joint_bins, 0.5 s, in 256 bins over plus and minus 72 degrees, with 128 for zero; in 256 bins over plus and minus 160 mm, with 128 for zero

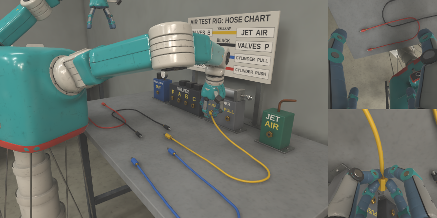R joints 105 123 -113 107 106 -70 -71, 322 -588 97, 18 8 -98, 33 93 13, 12, tips 0 -9 121, 11 0 121, 0 16 122, -15 0 122. L joints 137 17 -81 40 -52 113 -31, 417 -34 410, 0 0 -100, 0 -100 0, 126, tips 0 73 123, 73 0 123, 0 -73 123, -73 0 123. Torso joints 383. Base. Camera -478 -793 385, 85 42 -31, 44 -90 -1

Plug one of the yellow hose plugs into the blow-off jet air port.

126 137 125 111 122 129 165 1 128 128 128 128 128 128 128 128 128 128 128 128 128 128 128 128 128 128 128 255 128 128 128 128 128 128 128 128 128 128 128 128 129 128 128 128
